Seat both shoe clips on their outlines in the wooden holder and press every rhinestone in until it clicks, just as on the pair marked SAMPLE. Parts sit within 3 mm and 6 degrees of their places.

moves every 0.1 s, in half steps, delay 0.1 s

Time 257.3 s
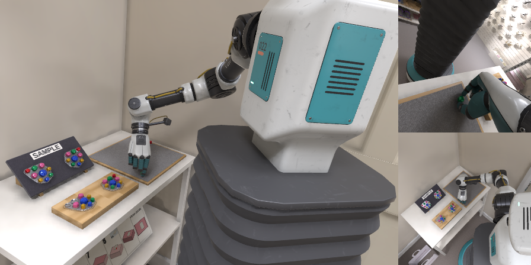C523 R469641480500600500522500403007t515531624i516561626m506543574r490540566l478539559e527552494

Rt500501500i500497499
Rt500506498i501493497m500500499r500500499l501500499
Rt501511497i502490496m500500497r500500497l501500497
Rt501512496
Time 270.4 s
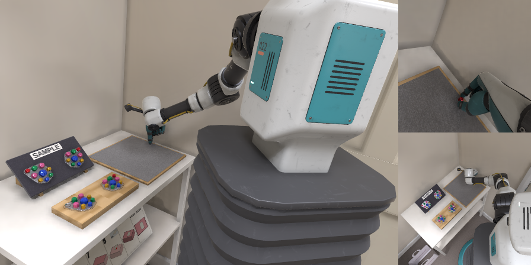C523 R467641549500600500512500599002t515533625i516556627m507544574r490540566l478539559e530556491

R498498496t502515495
Rm500500497r500500497
Rt501513496m500500497r500500497l501501498
R501490497t501511496i502488495m500500497l501501498
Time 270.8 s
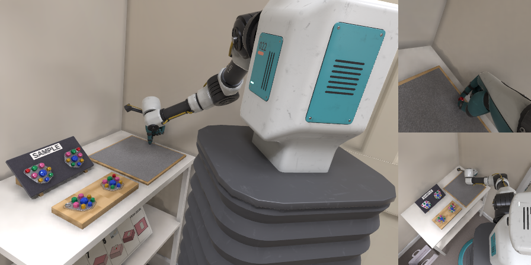C523 R467641548500600500512500599000t515535624i516557626m507544570r490540562l479539556e530557491

R501482497t501511497m500500497r500500497l500501498
R498472496500498500500
R499468492500494500500m500500497r500501497l500500498
R494466481500486500500
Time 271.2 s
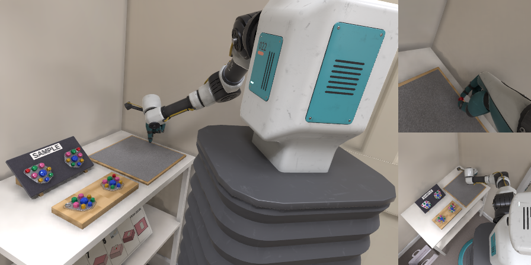C523 R466638548500600500511500599000t515535624i517556626m507544567r490540559l479541554e531554493

R490466469500476500500i501489496m500500497r500501498l500501498
R484468455500462500500
R478472437500448500500
R473480418500434500500m500501499r500501499
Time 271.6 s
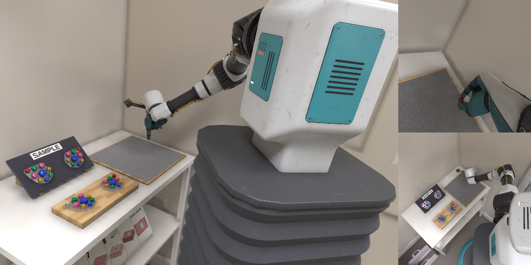C523 R464632542500600501492499600000t515535624i516556625m507544564r490541557l478541552e535543499

R470488406499424498500
R467496399499418498500
R465498399497416499500
R465496399498414501500
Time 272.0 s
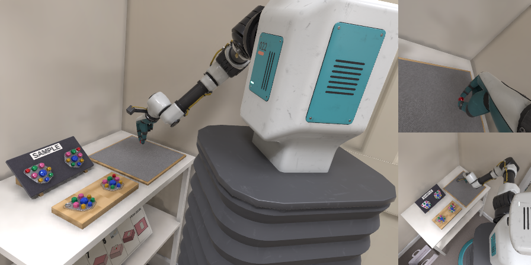C523 R459631526500600501449499586001t515535624i516556626m507545563r490542556l478542551e536532504

R465496399498414501500
R466496401500418500500
R467496409500424500500
R471496417498428501500
